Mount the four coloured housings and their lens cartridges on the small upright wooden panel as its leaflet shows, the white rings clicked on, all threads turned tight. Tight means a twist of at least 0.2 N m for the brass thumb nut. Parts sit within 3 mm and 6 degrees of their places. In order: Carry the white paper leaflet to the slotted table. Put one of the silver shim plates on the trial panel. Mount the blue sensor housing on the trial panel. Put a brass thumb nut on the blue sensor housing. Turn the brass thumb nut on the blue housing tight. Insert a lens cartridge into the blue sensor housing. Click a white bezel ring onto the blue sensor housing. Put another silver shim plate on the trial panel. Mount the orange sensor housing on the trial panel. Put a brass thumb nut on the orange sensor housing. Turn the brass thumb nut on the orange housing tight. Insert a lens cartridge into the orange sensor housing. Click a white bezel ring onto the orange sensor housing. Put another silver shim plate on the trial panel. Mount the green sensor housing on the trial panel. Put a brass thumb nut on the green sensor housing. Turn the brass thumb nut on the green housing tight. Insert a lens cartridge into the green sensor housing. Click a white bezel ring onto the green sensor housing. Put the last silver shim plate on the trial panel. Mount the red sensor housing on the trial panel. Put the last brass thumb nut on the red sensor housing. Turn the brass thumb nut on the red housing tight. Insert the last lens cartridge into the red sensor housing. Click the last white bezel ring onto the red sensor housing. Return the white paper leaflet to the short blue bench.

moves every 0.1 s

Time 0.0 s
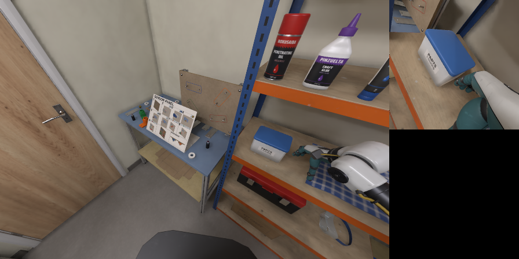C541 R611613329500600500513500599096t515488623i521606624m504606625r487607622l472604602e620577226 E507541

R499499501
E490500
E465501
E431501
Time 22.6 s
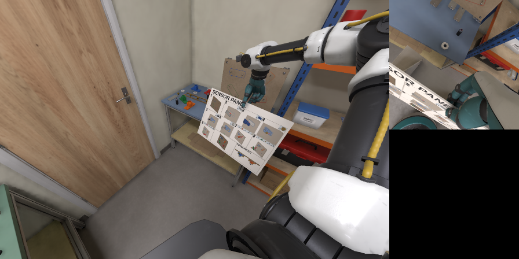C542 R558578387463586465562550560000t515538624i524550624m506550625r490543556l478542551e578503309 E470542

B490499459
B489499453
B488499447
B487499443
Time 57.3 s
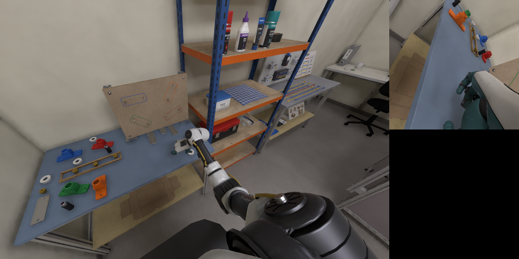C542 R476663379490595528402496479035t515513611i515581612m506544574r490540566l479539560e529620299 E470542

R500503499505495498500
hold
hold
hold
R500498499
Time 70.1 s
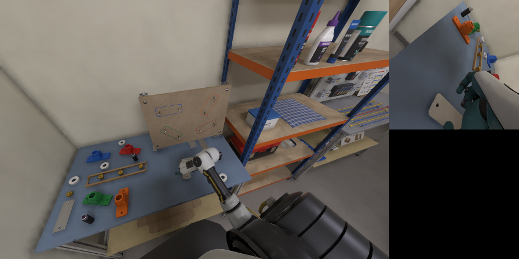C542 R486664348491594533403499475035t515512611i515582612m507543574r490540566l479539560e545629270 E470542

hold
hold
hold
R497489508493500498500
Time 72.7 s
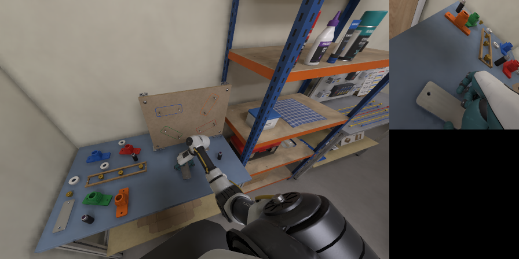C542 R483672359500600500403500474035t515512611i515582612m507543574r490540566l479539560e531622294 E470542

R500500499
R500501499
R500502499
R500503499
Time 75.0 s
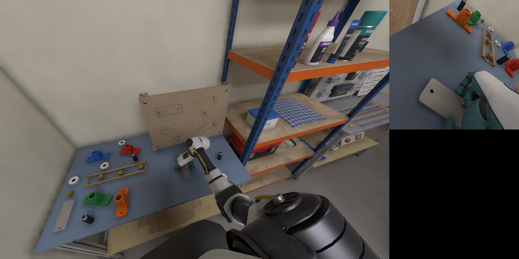C542 R483675359500600500403500474027t517518607i517577608m507543572r490540564l479539558e531623294 E470542

Rm500500497r500500497l501500497
Rm500500497r500500497
Rm500500497r500500497l500500498
R499499499m500500497r500500497l500500498
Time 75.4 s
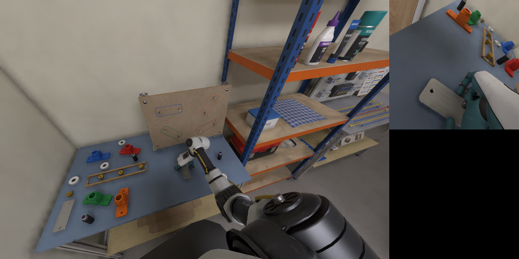C542 R483675359500600500403500474027t517518607i517577608m507544568r490540561l479539555e531622294 E470542

hold
Rm500500497r500501498l500501498
hold
hold
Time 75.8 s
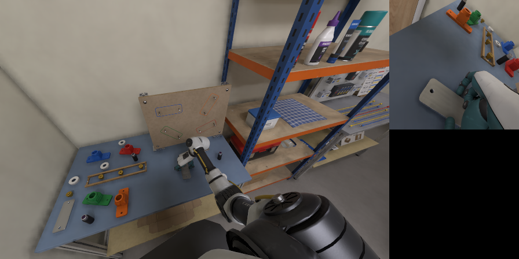C542 R483675359500600500403500474027t517518607i517577608m507544564r491540558l479540552e531622294 E470542

R500485499m500501498r499501499l500501499
R500473499501499500500
R502468502506497500500
R504474503511495500500m500501500r500501499l500501499
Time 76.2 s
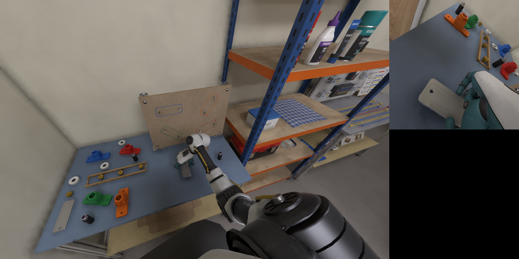C542 R483668359500600503404501473027t517518608i517577608m507545563r490541557l478541552e532623294 E470542

R507479505515493499500
R509481507517492498500
R511481508518492497500r500502499
R513481508518492496500
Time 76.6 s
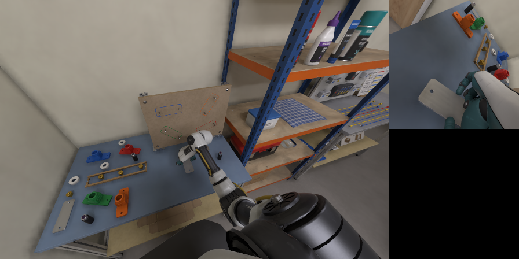C542 R487660363501597524407510464028t517518608i517577608m507545563r490542556l478542551e535624291 E470542

R515480509518492496500
R516478510518492495500
R518477510518493494500
R519476510518493493500
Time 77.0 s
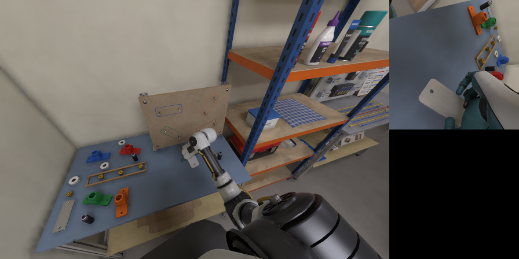C542 R493652368503588547412525459028t517518608i517577608m507545563r490543556l478542551e539625289 E470542

R520476510517493493500
R521474511517493492500
R522473512517493491500
R522474512516494490500
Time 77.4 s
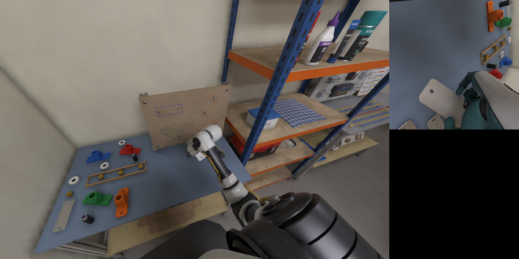C542 R502642373506574567420543459028t517518608i517577608m507545563r490543556l478542551e545624288 E470542

R522473512516494490500
R523472513516494489500
R523472513516494488500
R524472513515494487500
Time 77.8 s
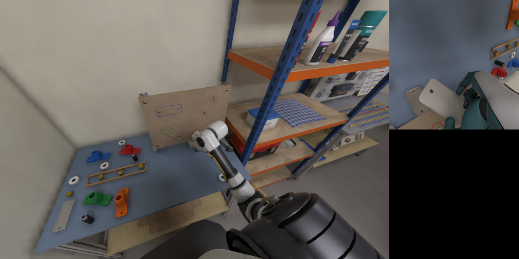C542 R511632379509557582431563464028t517518608i517577608m507545563r490543556l478542551e552623289 E470542

R523472512514495487500
R523471513514495486500
R522471514513496485500
R522471514513496485500
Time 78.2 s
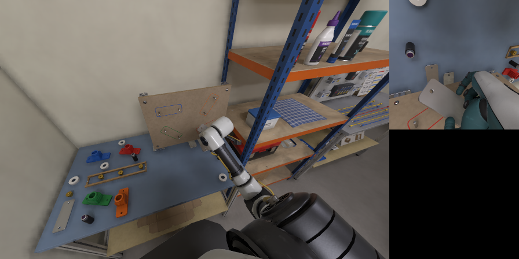C542 R520621385512539591446580473028t517518608i517577608m507545563r490543556l478542551e557620291 E470542

R521471514512496485500
R521471513512496484500
R520470514512496483500
R519471514511497483500
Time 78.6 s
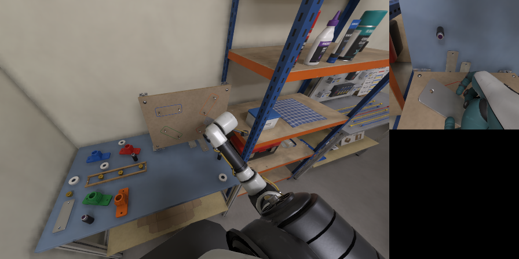C542 R529609391513521597466593484028t517518608i517577608m507545563r490543556l478542551e561617294 E470542

R517472515510497483500
R514472516510497482500
R508473516509497482500
R503476516507497483500
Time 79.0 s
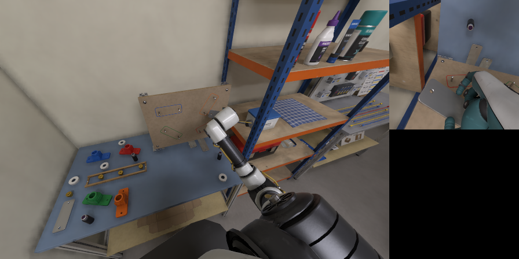C542 R535598398512505599489599496028t517518608i517577608m507545563r490543556l478542551e560616298 E470542

R500484510505498488500
hold
R499498499
hold
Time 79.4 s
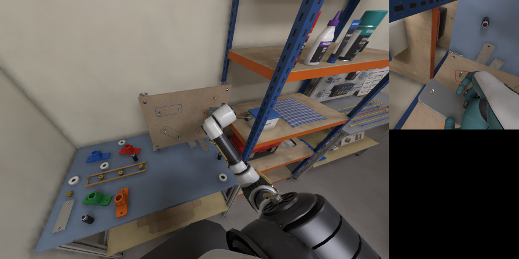C542 R535594401510500599500600500028t517518608i517577608m507545563r490543556l478542551e556616299 E470542

hold
hold
R499498499 B500500501
B496502509
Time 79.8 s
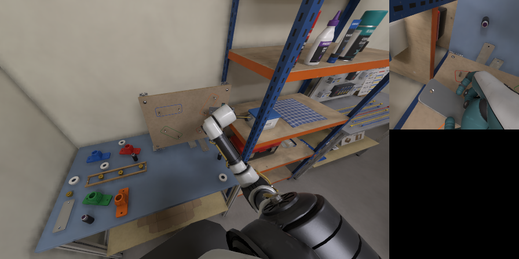C542 R535594401510500599500600500028t517518608i517577608m507545563r490543556l478542551e555616299 E470542

B489504523
B481507539
B474509553
B469511563
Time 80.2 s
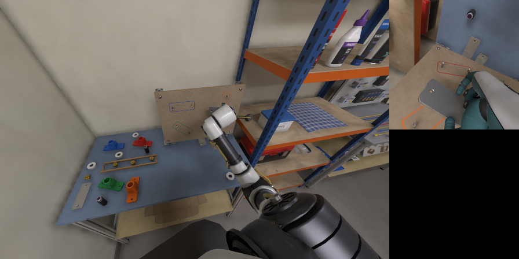C542 R535594400510500599500600500028t517518608i517577608m507545563r490543556l478542551e557616298 E470542

B466512569
B466512570
B467511568
B470510561
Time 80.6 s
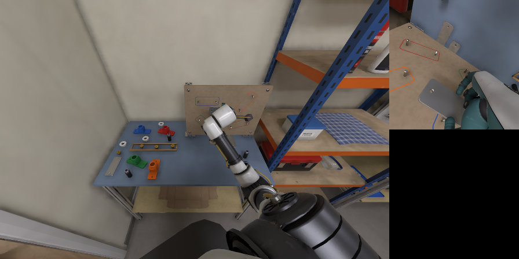C542 R535594401510500599500600500028t517518608i517577608m507545563r490543556l478542551e557616300 E470542

B476509549
B483507536
B491503519
hold
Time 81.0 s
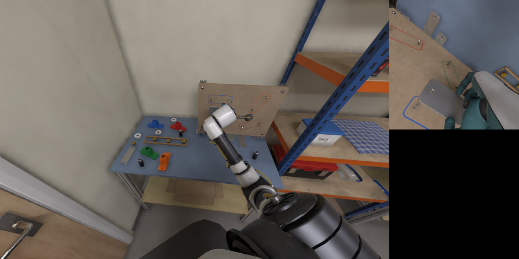C542 R535594401510500599500600500028t517518608i517577608m507545563r490543556l478542551e556616301 E470542

hold
hold
hold
hold
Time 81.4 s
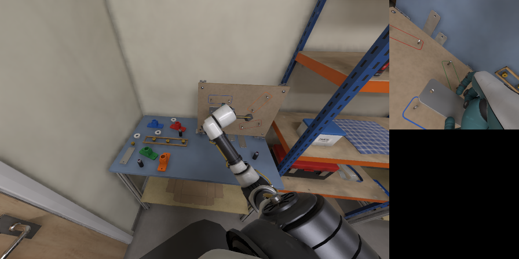C542 R535595401510500599500600500028t517518608i517577608m507545563r490543556l478542551e555616299 E470542

hold
hold
hold
hold
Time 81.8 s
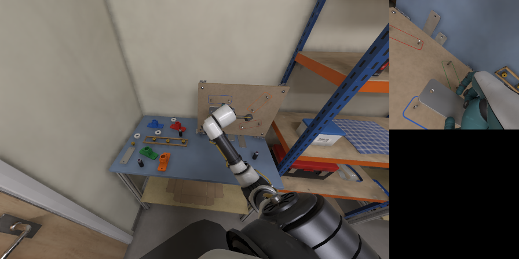C542 R535594401510500599500600500028t517518608i517577608m507545563r490543556l478542551e555616299 E470542

hold
R499498500
R497497507
R495496515500500499500
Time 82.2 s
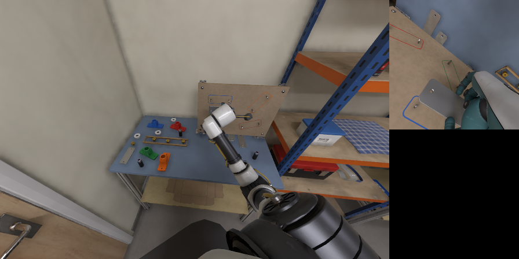C542 R535594403510500599500600500028t517518608i517577608m507545563r490543556l478542551e555616300 E470542

R495496513
R497497506
Rt499516494
hold
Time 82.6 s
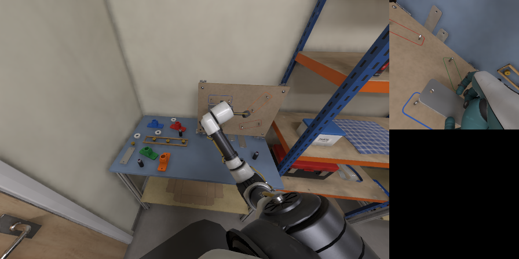C542 R534594405510500599501600500028t516519608i517577608m507545563r490543556l478542551e551615302 E470542

hold
hold
hold
R499498498
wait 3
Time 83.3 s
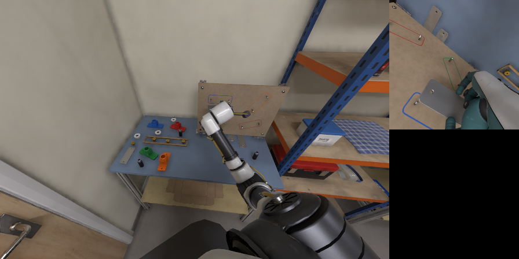C542 R534594405510500599501600500027t516519608i517577608m507545563r490543556l478542551e551615302 E470542

R502497513500502501500
R504496527500503501500
R504496537500504501500
R503497535500504500500
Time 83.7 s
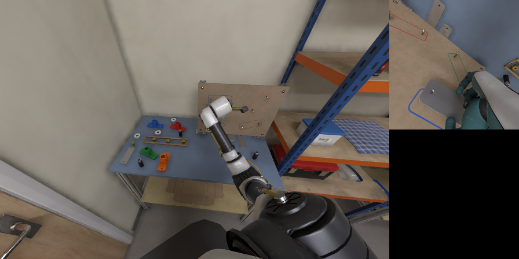C542 R536593416514500599499600500027t516519608i517577609m507545563r490543556l478542551e548612308 E470542

R502497522500503500500
hold
hold
hold
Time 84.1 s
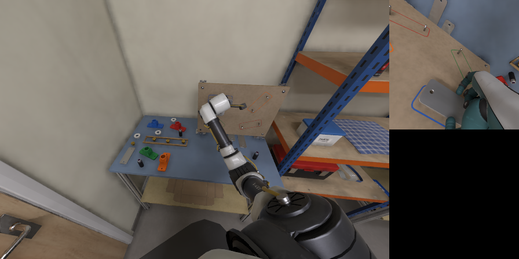C542 R536593420516500599499600500027t516519608i517577609m507545563r490543556l478542551e544610311 E470542

R500498499
hold
hold
hold
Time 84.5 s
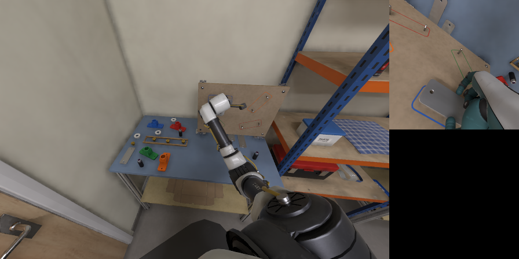C542 R537593420516500599500600500027t516519608i517577609m507545563r490543556l478542551e544610311 E470542

hold
R499498498500499501500t501515494
R499499500500498501500
R499499502501497501500
R500498503
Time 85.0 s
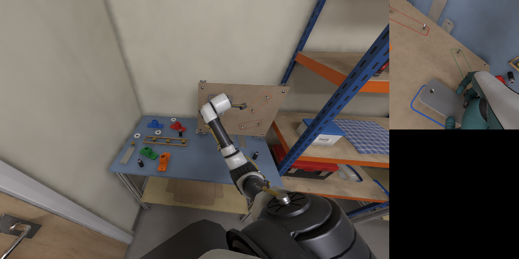C542 R536593420515500599499600500027t516519607i517578609m507545563r490543556l478542551e546610311 E470542

R500498503
R500497502
R499498502
R499498501
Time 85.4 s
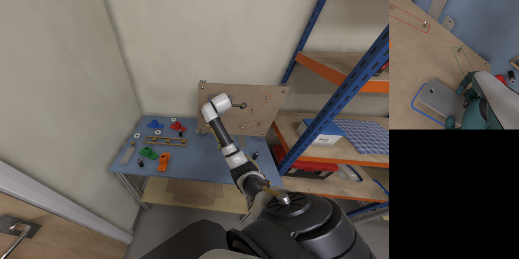C542 R536593422513500599498600500027t516519607i517578609m507545563r490543556l478542551e545609312 E470542

R500498502
hold
R500497502
R500497501
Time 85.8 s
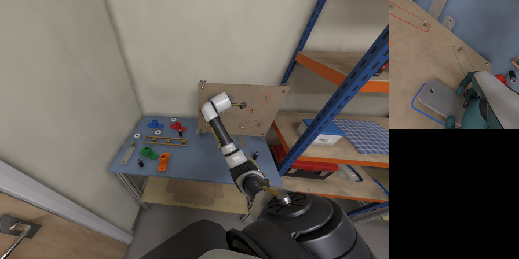C542 R537593423513500599498600500027t516519607i517578609m507545563r490543556l478542551e545609312 E470542

R499497501
hold
hold
hold
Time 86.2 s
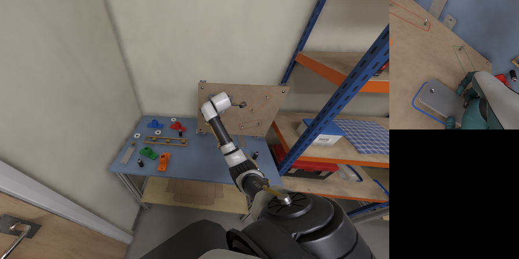C542 R536593424513500599498600500027t516519607i517578609m507545563r490543556l478542551e545608313 E470542

R500498500500500501500
R500498502
R501498504
R501498505
